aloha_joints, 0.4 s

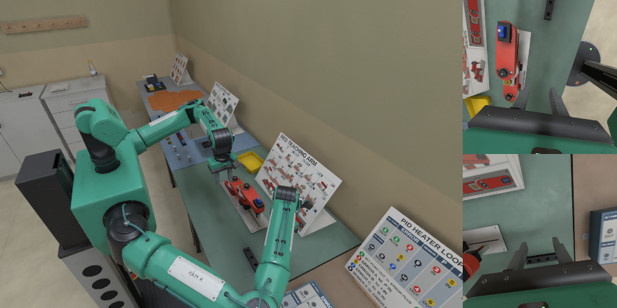R joints 82 57 -80 106 87 -95 -131, 566 -316 912, 0 0 -100, 0 -100 0, 53. L joints 101 11 -82 105 103 -99 5, 446 -57 1038, 0 3 -100, -100 0 0, 41. Torso joints 560. Base. Camera 183 -775 1713, 32 75 -58, 91 -42 -4
[1.761, 0.191, -1.425, 1.834, 1.797, -1.719, 0.096, 0.37, 1.437, 0.999, -1.391, 1.853, 1.511, -1.655, -2.295, 0.48, 0.560, 0.000, 0.000, 0.000]

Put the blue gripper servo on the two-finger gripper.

done
